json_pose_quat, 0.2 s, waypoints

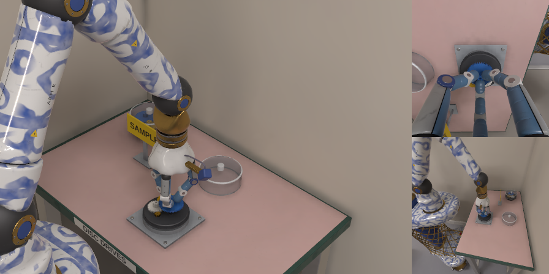R 433 -27 74, -1 1 -100, -81 59 1, 7, tips 0 -12 146, 10 6 146, -10 5 146. Base. Camera -305 -636 939, 65 47 -59, 60 -80 3
{"arm": {"position": [0.433, -0.027, 0.074], "rotation": [0.001, 0.453, -0.891, -0.004], "gripper": 0.007, "thumb": [0.000, -0.012, 0.146], "index": [0.010, 0.006, 0.146], "middle": [-0.010, 0.005, 0.146]}, "base": [0.000, 0.000, 0.000]}

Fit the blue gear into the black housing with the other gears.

{"arm": {"position": [0.432, -0.026, 0.059], "rotation": [0.001, 0.448, -0.894, -0.004], "gripper": 0.000, "thumb": [0.000, -0.008, 0.144], "index": [0.005, 0.002, 0.143], "middle": [-0.006, 0.002, 0.144]}}
